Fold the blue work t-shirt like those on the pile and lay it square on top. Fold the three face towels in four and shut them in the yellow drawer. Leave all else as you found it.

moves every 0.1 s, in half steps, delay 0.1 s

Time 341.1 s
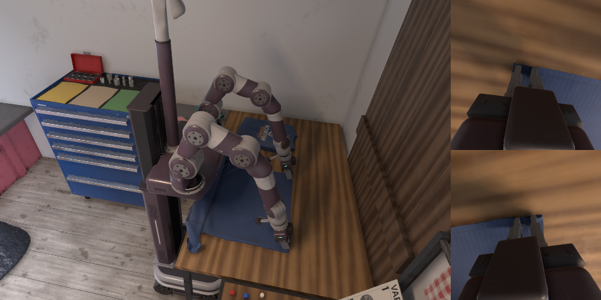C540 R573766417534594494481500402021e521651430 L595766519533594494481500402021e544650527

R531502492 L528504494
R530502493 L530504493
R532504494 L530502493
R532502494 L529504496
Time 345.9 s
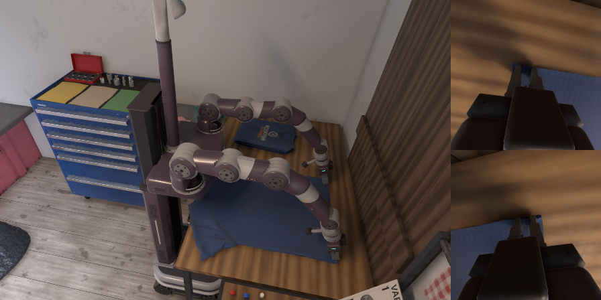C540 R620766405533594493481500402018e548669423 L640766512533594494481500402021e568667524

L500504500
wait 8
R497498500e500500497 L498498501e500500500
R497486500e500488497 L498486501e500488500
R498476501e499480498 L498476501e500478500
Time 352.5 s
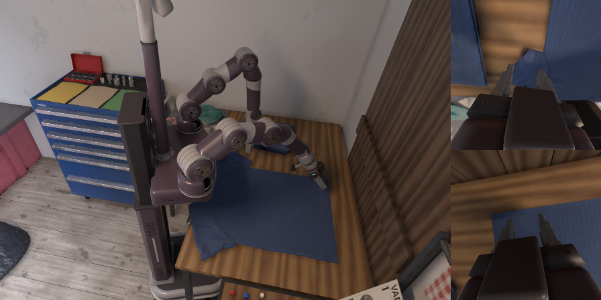C540 R627748493561579491486499401050e544659470 L539745550500600500469500405051e525620545

B493488545
B495491532
B497495517
hold
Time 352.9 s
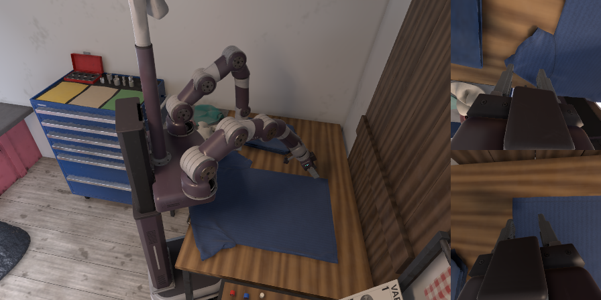C540 R622748508562579499499499400050e542660477 L527745554501600500481500402051e513620548

hold
hold
hold
hold
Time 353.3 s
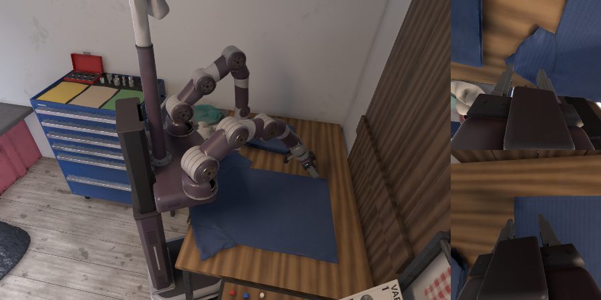C540 R622748509562579499499499400050e542659477 L527745555500600500481500402051e512620548

hold
hold
hold
R502502499 L499502498
R504506499 L499508498
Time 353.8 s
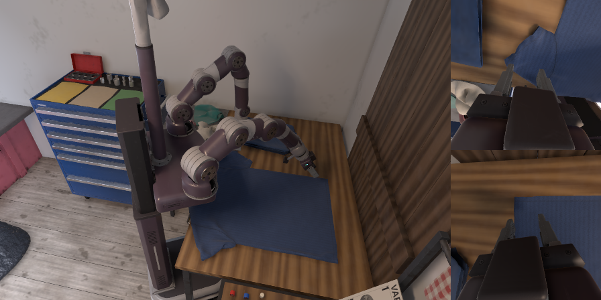C540 R622748509562579499499499400050e542659477 L527745555500600500481500402051e512620548

R508512501 L497518500
R514518502500500500497 L496526498
R521526505 L496536498
R526534506502500499500 L496544498
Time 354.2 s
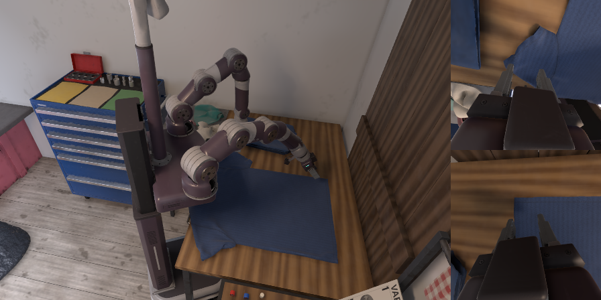C540 R624751509562579499499499400047e543664478 L527749555500600500481500402051e514623549

R526536506 L497548500
R526536506 L496546498
R522530504502500499500 L496538498500500500500
R517522503 L496530498
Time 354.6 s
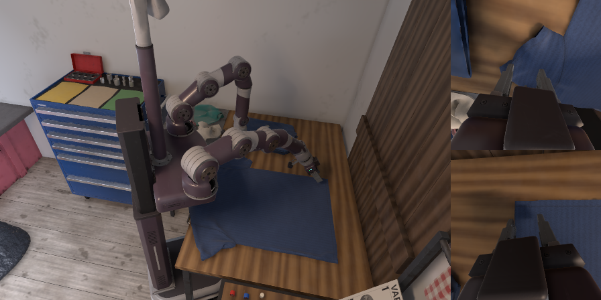C540 R630759511561579499499499400047e546677478 L527760555500600500481500402051e519633551

R511514502 L497518500
R504508499 L496510498
L499504498
hold
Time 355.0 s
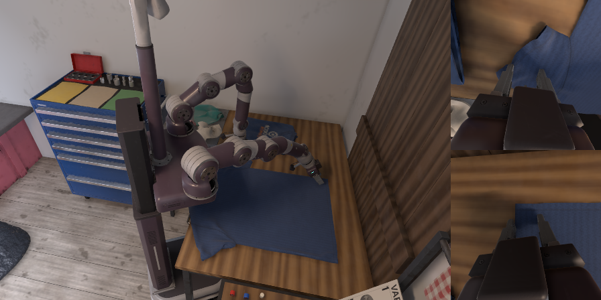C540 R633763512561579499498500400047e546686477 L526765555500600500481500402051e521638552

hold
R498498497
R492500493
R489502491
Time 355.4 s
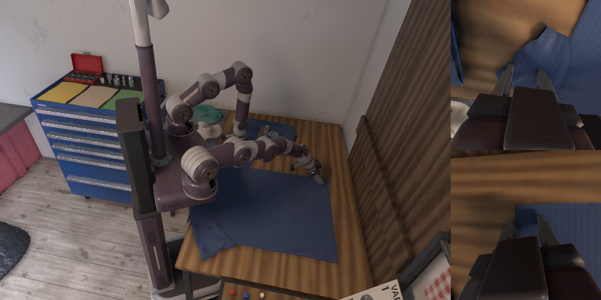C540 R633764512562579499499500400047e546687477 L526765555500600500481500402051e521638552

R490502493
R494504495
R498504497500500500497
R498504497
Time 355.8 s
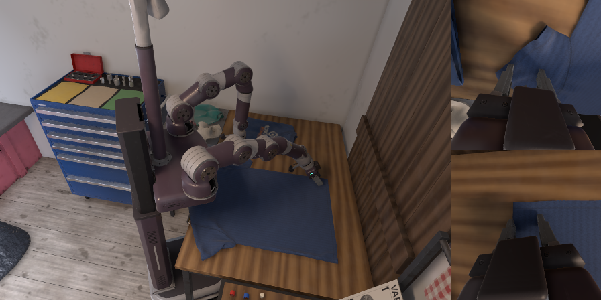C540 R632765511562579499499500400046e546685477 L526765555500600500481500402051e521638552

R496506498
R498506497500500500495
R496504495
R497504492501500502494
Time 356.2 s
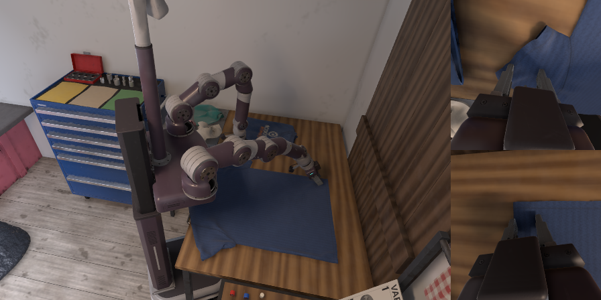C540 R632765511562578499499500400040e546686477 L526765555500600500481500402051e521638552

R497506490
R497506490500500500494
R496504488
R495504489501500502495
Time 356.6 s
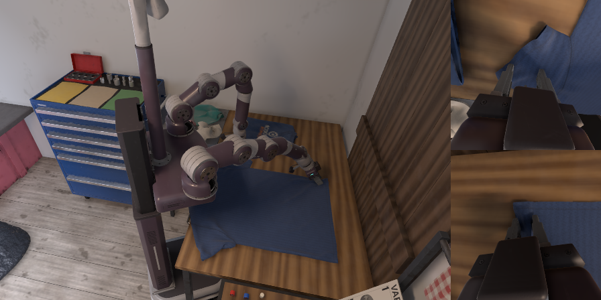C540 R632765510562578499499500400028e546685477 L526765555500600500481500402051e521638552

R496506488
R497506490500500500494
R496504488
R496504488500502503494
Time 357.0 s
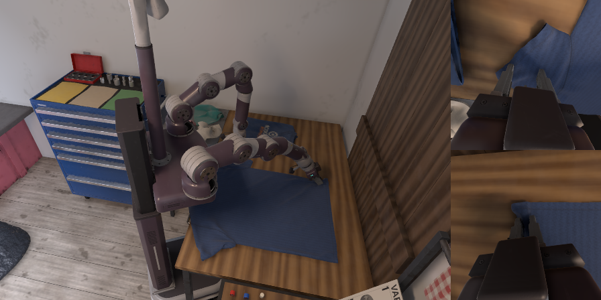C540 R632765508562578500499500400017e546684476 L526765555500600500481500402051e521638552

R496506488
R496506488500500500497
R496504488
R496506488498500501495
